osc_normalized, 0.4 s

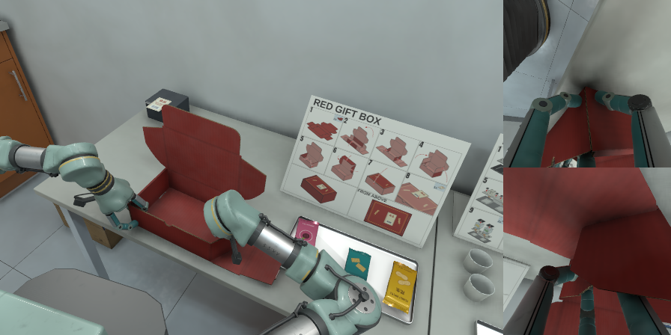R 505 -158 41, 53 17 -83, -8 99 15, 0, tips 0 -8 144, 4 6 145, -5 4 146. L 454 81 29, 23 -27 -94, 65 76 -6, 11, tips 0 22 143, 11 -11 142, -3 -2 136. Base. Camera -19 -334 746, 72 17 -67, 28 -96 6

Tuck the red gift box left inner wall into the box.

[0.000, -0.003, 0.000, 0.000, 0.000, 0.000, 0.42, 0.000, 0.000, 0.000, 0.000, 0.000, 0.000, 0.000, 0.000, 0.000, -0.029, 0.041, 0.008, 0.134, -0.022, 0.027, 0.90, 0.000, -0.019, -0.001, 0.002, 0.029, 0.004, -0.009, -0.014, 0.039, 0.000, 0.000, 0.000]
